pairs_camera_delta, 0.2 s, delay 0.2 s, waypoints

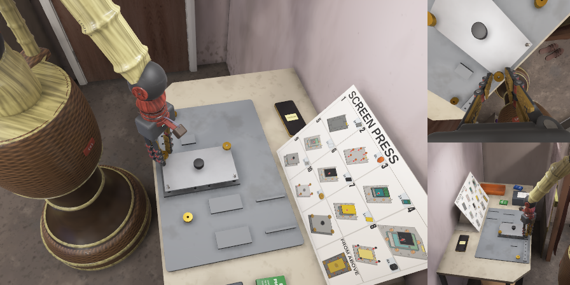R -145 29 851, -2 58 82, -57 66 -48, 32. Base. Camera 779, 2 -58 -82

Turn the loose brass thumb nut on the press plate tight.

position x=+0 y=+1 z=+0 rotation rx=+0.1 ry=-3.8 rz=-5.3 grip=-11 | base forward=+0 left=+0 turn_left=+0.0
